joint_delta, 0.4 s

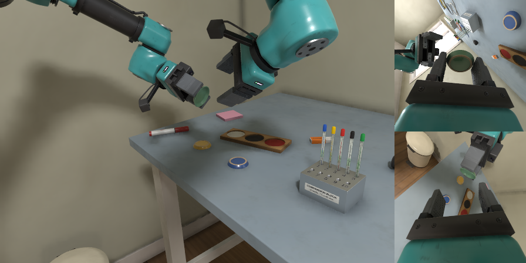R joints -5 41 80 42 61 19, 678 -90 229, 2 83 -55, 58 44 69, 71. L joints -6 50 77 59 61 -69, 699 14 187, 5 -94 -35, 67 29 -68, 54. Camera 223 -444 359, 66 65 -37, 68 -73 -8

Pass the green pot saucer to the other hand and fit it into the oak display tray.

R516518539698478436500 L531506511647628390495
